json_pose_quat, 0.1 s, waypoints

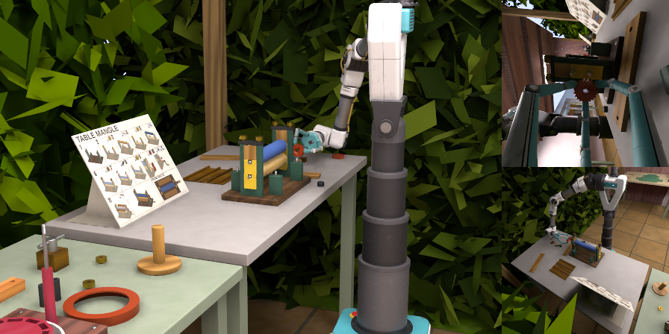R 367 -326 95, 9 100 0, -43 4 -90, 41, tips 0 -26 199, 23 14 199, -24 14 199. Base. Camera -250 2086 634, 31 -92 -24, -95 -31 -1
{"arm": {"position": [0.367, -0.326, 0.095], "rotation": [0.695, -0.682, 0.189, 0.127], "gripper": 0.041, "thumb": [0.000, -0.026, 0.199], "index": [0.023, 0.014, 0.199], "middle": [-0.024, 0.014, 0.199]}, "base": [0.000, 0.000, 0.000]}

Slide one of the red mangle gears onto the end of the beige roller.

{"arm": {"position": [0.367, -0.327, 0.083], "rotation": [0.693, -0.683, 0.193, 0.128], "gripper": 0.026, "thumb": [0.000, -0.017, 0.197], "index": [0.011, 0.007, 0.195], "middle": [-0.012, 0.007, 0.195]}, "base": [0.001, 0.000, 0.000]}
